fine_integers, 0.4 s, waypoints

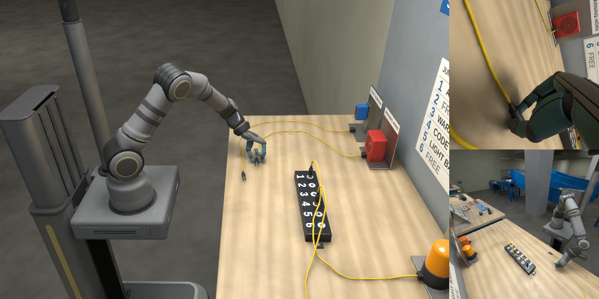R 454 229 11, -1 -42 -91, 100 -3 0, 4, tips 12 27 103, 13 51 104, 6 37 59. Base. Camera 417 -850 773, -6 83 -55, 100 4 -4
45407,22938,1120,20090,19533,-4406,429,1208,2703,10327,1321,5096,10383,569,3688,5877,0,0,0

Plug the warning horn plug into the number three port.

45478,22909,3047,20103,19560,-4481,0,1308,3403,10127,1394,4485,10199,573,3694,5410,15,-5,0
